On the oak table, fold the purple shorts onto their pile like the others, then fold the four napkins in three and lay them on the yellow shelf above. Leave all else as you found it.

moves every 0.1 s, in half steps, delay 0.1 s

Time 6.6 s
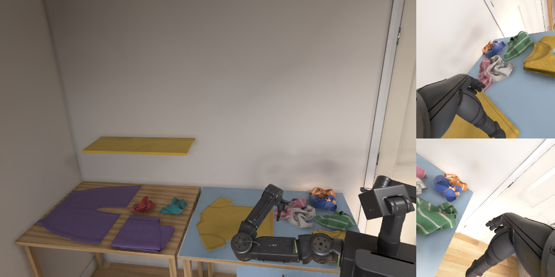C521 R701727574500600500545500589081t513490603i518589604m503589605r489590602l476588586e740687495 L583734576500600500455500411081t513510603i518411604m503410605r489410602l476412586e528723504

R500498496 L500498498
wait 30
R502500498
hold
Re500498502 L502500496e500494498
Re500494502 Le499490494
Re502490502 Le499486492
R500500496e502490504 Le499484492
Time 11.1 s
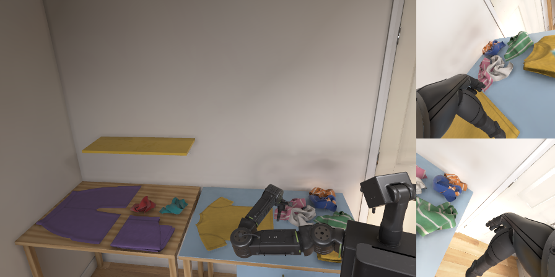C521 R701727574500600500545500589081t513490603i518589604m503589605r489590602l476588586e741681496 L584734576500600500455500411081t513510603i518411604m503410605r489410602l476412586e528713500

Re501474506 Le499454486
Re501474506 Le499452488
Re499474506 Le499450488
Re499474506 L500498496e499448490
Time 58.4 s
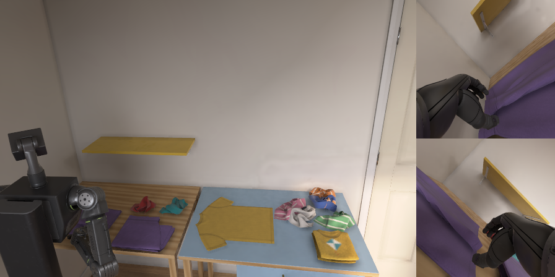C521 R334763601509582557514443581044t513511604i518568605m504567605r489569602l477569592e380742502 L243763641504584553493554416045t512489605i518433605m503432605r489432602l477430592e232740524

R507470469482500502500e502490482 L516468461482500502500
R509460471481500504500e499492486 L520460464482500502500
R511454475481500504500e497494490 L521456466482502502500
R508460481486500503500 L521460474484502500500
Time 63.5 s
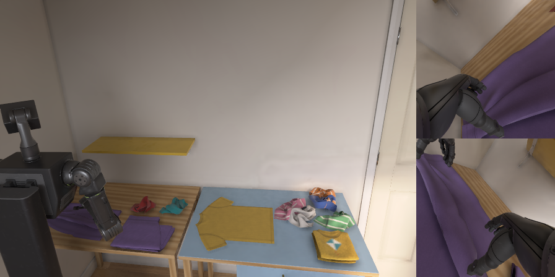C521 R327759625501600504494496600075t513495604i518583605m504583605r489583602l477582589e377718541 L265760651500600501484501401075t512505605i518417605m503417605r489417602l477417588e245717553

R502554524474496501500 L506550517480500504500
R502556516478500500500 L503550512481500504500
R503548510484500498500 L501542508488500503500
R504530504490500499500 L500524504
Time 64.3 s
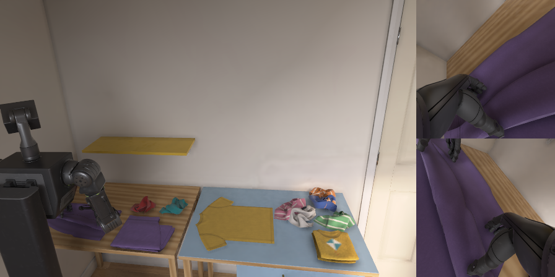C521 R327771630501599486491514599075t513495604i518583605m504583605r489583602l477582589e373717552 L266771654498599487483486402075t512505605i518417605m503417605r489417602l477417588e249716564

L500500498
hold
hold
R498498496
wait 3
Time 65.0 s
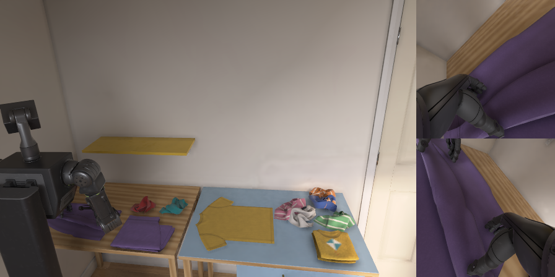C521 R327771630501599486491514599075t513495604i518583605m504583605r489583602l477582589e373717552 L266771654498599487483486402075t512505605i518417605m503417605r489417602l477417588e249716564

R499500492 L499498492
R498500484 L496498483
R495500471 L493498473
R492500463 L489498465
R490498459 L488498461
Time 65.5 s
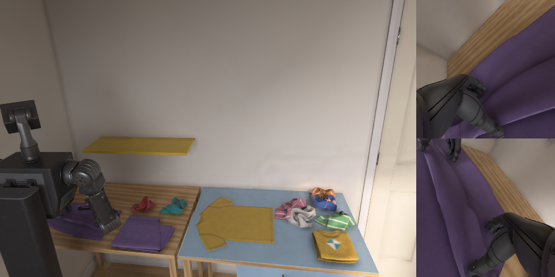C521 R326771627501599486491514599075t513495604i518583605m504583605r489583602l477582589e373717550 L265771652498599487483487402075t512505605i518417605m503417605r489417602l477417588e248716562

R490500457 L488498459
R490500457 L488498461
R490500457 L488500459
R490500457 L488500459
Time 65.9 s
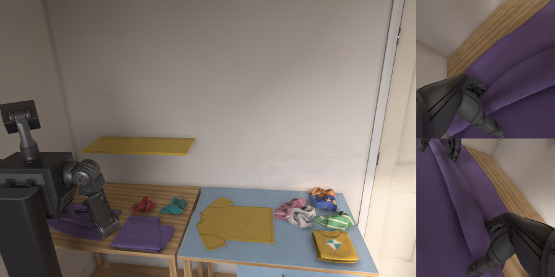C521 R324771620501599486491514599075t513495604i518583605m504583605r489583602l477582589e374718545 L263771645498599487483487402075t512505605i518417605m503417605r489417602l477417588e245717555

R490500459 L488500459
R490500457 L490498459
R490500457 L490498459
R490500457e507500475 L490500459
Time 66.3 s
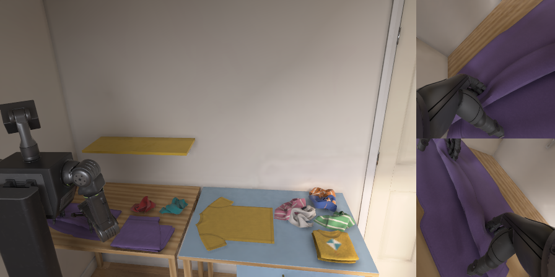C521 R323771614501599486491514599075t513495604i518583605m504583605r489583602l477582589e374719539 L261771639498599487483487402075t512505605i518417605m503417605r489417602l477417588e243717548

R490500457 L490500459
R492500457 L490500459
R492500457 L492498459
R492500457 L490498459
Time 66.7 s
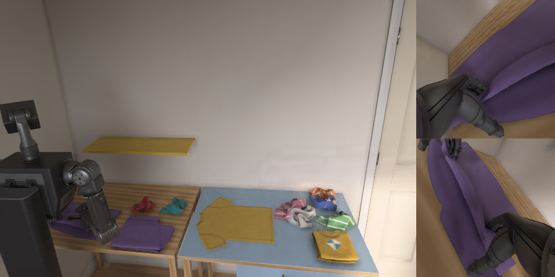C521 R321771606501599486491514599075t513495604i518583605m504583605r489583602l477582589e375719534 L259771631498599487483487402075t512505605i518417605m503417605r489417602l477417588e241716541

R490498457 L492498459
R492500457 L492500459
R492500457 L492500459
R492500457 L492498459
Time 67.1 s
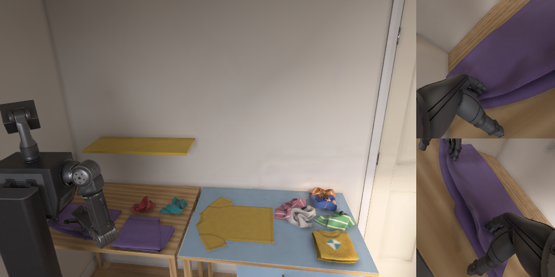C521 R319771598501599486491514599075t513495604i518583605m504583605r489583602l477582589e375719528 L257771624498599487483487402075t512505605i518417605m503417605r489417602l477417588e239715535

R492498457 L492498459498500502500
R492496457 L492496459
R494496457 L494494459
R495494465 L495494465
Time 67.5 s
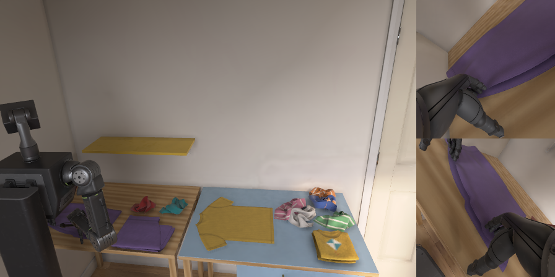C521 R318771591501599486491514599075t513495604i518583605m504583605r489583602l477582589e375718523 L255771617497599486483486402075t512505605i518417605m503417605r489417602l477417588e238713528

R497496472 L497496474
L498498484
hold
R500500498
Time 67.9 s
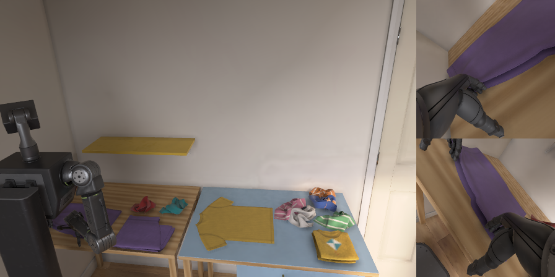C521 R317770586501599486491514599075t513495604i518583605m504583605r489583602l477582589e376718519 L254770612497599486483486402075t512505605i518417605m503417605r489417602l477417588e237712524

hold
L502498500
R502496498t500504500i500498500m500497500r500497500l500495502 L502496500t500498500i500503500m500504500r501503500l500502501
R511488495504500500500t500506500i500495500m500494500r500495500 L502490504502496498500t500492500i500508500m500509500r501509500l500507503
R523476492506500501500t500506500r500495500l500496502 L499480510504490498500t500489500i500511500m500511501r500511500l500510503
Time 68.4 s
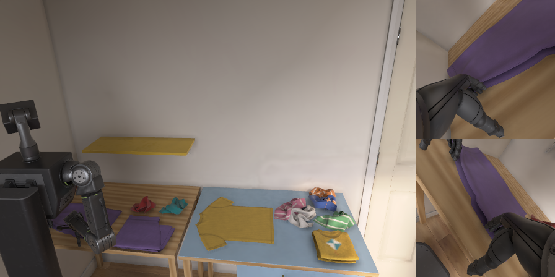C521 R317770586501599486491514599075t513496604i518583605m504583605r489583602l477581589e376718519 L254770612497599486483486402075t512505605i518417605m503417605r489417602l477417588e237712523

R540460486508500501500t500505500i500496500m500495500r500495500e546488480 L498468520506482499500t500491500i500504500m500505501r500505500l500504502
R554448481510500501500i500496500m500496500r500496500 L499460528508476501500t500498500i500504500m500504500r500504500l500503501
R562448478512498501500t500506500i500498500m500499500 L498458536510472501500t500498500e531514511
R568454479514500499500t500516500i500493500m500496500 L498462538510470501500t501493500i500505500m500503500l500502500e520512518
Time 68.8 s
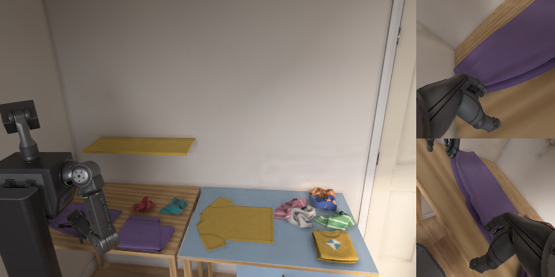C521 R322764584500600490491510599060t513503604i518577605m504576605r489576602l477577591e382716516 L254765615499599489492489401055t512494605i518427605m503427606r490427602l477425592e240713524

R570468479512500499500t500503500i500499500m500499500 L496470544512470499500t500501500i500501500m500501500e520512524
R570478481510500499500t500495500 L495480546510470499500t500497500i500503500m500501500e517512530
R572488481510500501500i500502500 L497488554510470501500t500502500i500499500m500499500e514514542
R574490481510500501500 L498496562508468503500e509512555
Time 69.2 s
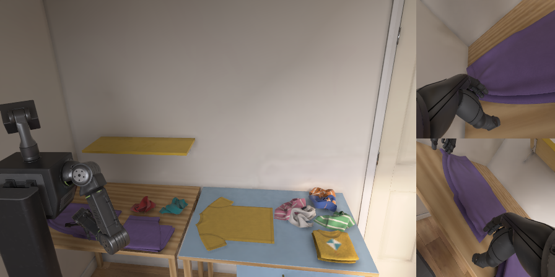C521 R333758581500600497491503600050t513511604i518573606m504574605r489575602l477576591e395710510 L253760622501600494508494400049t513492605i518430605m503430605r490429602l477427592e243715528

R576492483510500501500 L499498572506468503500e509512567
R578492484508500501500 L498500578506468503500e508510577
R580494484508500501500 L498500582506470503500e510508581
R582492484510500499500 L498500582506470503500e506504583
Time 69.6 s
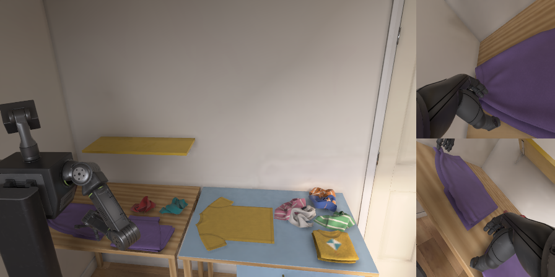C521 R348756578499600504491496600057t513504604i518574606m504574605r489575602l477576591e408701505 L253759635500600499530499405051t513492605i518430605m503429605r490429602l477427592e245717539

R582494484510500499500 L494502578506470503500e506500581
R584494486510500499500 L491502571508468503500e517498574
R586496486508500501500 L484504561506470503500e524498561
R588496487510500501500 L481508548504472500500e515494554
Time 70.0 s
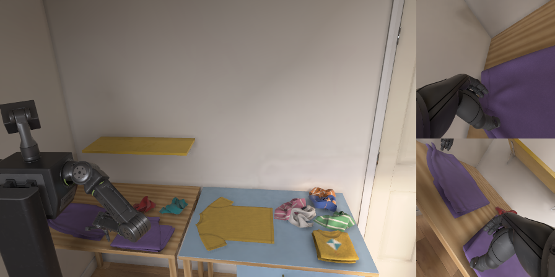C521 R363755576499600509491491599057t513504604i518574606m504574605r489575602l477576591e421688503 L252760649499600502547502412051t513493605i518430605m503429605r490429602l477427592e246717553

R590498487510500501500 L476526538500476500500e499490548
R588498487510500499500 L475544530496480498500e497490546
R575500489 L474552520496484496500e502492536
R559500492506500499500 L481548512496488496500
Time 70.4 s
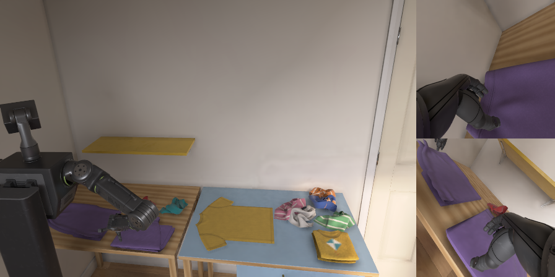C521 R379754574498599515491485598057t513504604i518574606m504574605r489575602l477576591e430674502 L248764657498600502560503420051t513493605i518430605m503429605r490429602l477427592e248716563

R535500493 L487530507
hold
hold
R500498498
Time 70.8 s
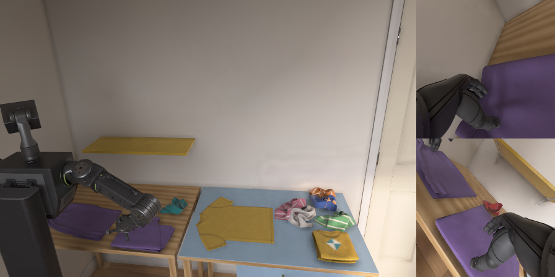C521 R386754573498598518491482598057t513504604i518574606m504574605r489575602l477576591e432668502 L246770659500600500564500423051t513493605i518430605m503429605r490429602l477427592e249715567

hold
hold
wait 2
L498498496
hold
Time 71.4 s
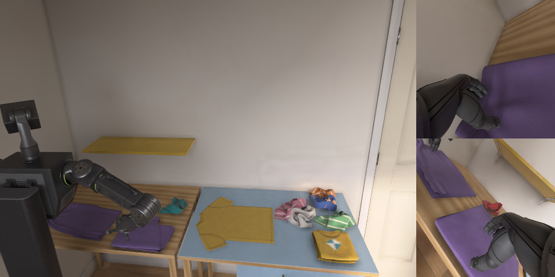C521 R387754573498598518491482598057t513504604i518574606m504574605r489575602l477576591e432668502 L246770659500600500564500423051t513493605i518430605m503429605r490429602l477427592e249715566

hold
L498500498
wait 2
L498500500
L498502500
L498504498
L498506498
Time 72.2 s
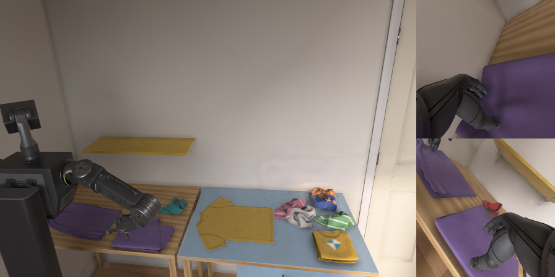C521 R387754573498598518491482598057t513504604i518574606m504574605r489575602l477576591e432668502 L246771659500600500564500423051t513493605i518430605m503429605r490429602l477427592e249715566

L498508498
hold
L500506498t500497500i500502500m500501500r500504500l500505500
L500506498t500492499i500505499m500503499r500506500l500506500
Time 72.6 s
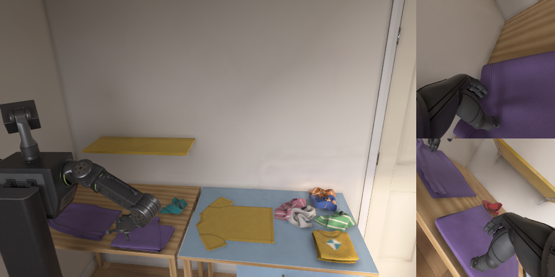C521 R387754573498598518491482598057t513504604i518574606m504574605r489575602l477576591e432668502 L246772659500600500564500423051t513493605i518430605m503429605r490429602l477427592e249715566

L498508498t501486498i500508499m500504499l500505500
L498508498t500489499m500505500r500505500l500504500
Lt500495499i500505500m500505500r500506500l500505500
Li500504500m500505500r500506500l500506500
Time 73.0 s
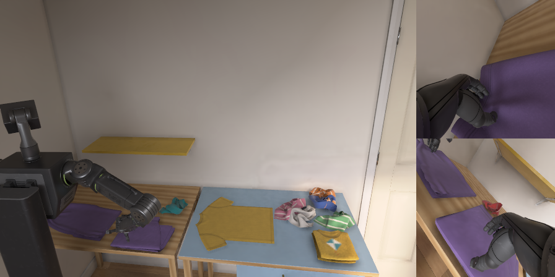C521 R387754573498598518491482598057t513504604i518574606m504574605r489575602l477576591e432668502 L246773659500600501564501423035t513481604i518435605m503433604r490435602l477433592e249715567

Lt500501500r500505500l500505500
Lt500502501m500503501r500504500l500504500
Lt500502501
hold
Lm500502500r500502500l500501500
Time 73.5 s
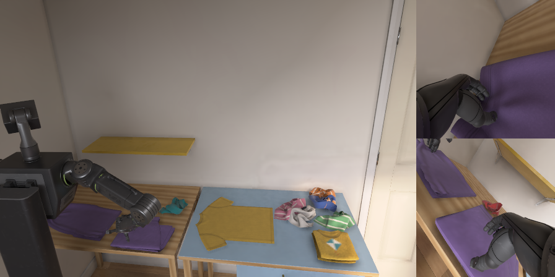C521 R387754573498598518491482598057t513504604i518574606m504574605r489575602l477576591e432668502 L246773659500600501564501423032t513483604i518439605m503438605r490443602l477441592e249715567

Ll500501500
Lt500492499i500505500m500504500
Lt502478494i500512498m500507499l500501500
Lt503466486i500519495m500511497r500501500l500502500
Lt504469485i499519494m500512497r500503500l500504500
Lt502481490i499514495m500510498r500505500l500505500
